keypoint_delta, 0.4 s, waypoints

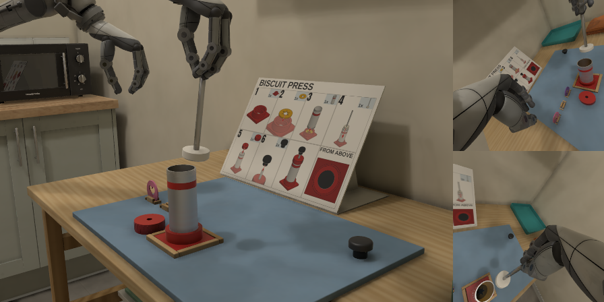R -37 40 749, -6 100 1, 93 6 -35, 0, tips 17 41 134, 25 51 134, 6 58 136, -11 52 132. L -225 90 1028, 0 100 0, -100 0 -9, 14, tips 16 -35 134, 25 -66 135, 7 -66 135, -11 -66 131. Camera 365, 0 23 97, 100 2 0

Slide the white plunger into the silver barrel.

R477512538489498500490500503t500509497i499498499m500493496 L500500500496500499505500500t500500500m500500500r500499500
